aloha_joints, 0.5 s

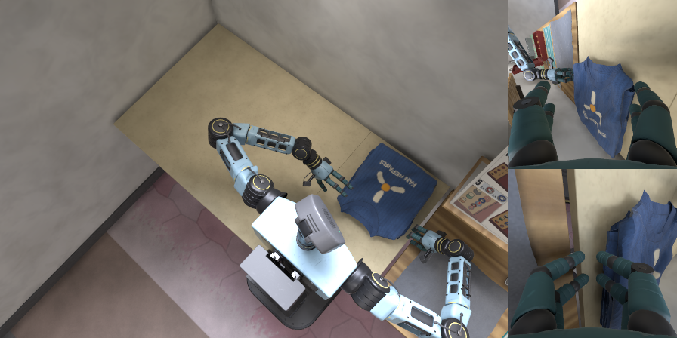R joints 34 74 -56 102 111 -63 -81, 406 -261 35, -3 60 -80, -3 80 60, 15, tips 19 -18 129, 19 13 128, -19 13 128, -19 -13 128. L joints 61 79 -78 141 106 -39 -42, 319 72 170, 3 -79 -62, -3 61 -79, 112, tips 19 66 131, 19 -66 131, -19 -66 131, -19 66 131. Torso joints 671. Base. Camera -130 -108 1700, 18 29 -94, 69 -72 -9
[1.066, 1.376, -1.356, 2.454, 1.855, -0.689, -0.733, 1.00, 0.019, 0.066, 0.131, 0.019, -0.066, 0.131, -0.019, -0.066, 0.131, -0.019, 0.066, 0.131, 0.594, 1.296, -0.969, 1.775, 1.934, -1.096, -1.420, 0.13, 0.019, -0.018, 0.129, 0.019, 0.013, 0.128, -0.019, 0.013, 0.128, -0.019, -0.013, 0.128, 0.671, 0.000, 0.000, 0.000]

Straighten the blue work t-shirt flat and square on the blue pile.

[1.066, 1.376, -1.356, 2.454, 1.855, -0.689, -0.734, 1.00, 0.019, 0.065, 0.131, 0.019, -0.066, 0.131, -0.019, -0.066, 0.131, -0.019, 0.066, 0.131, 0.594, 1.293, -0.974, 1.786, 1.907, -1.081, -1.396, 0.29, 0.019, -0.024, 0.131, 0.019, 0.024, 0.131, -0.019, 0.024, 0.131, -0.019, -0.024, 0.131, 0.671, 0.000, 0.000, 0.000]
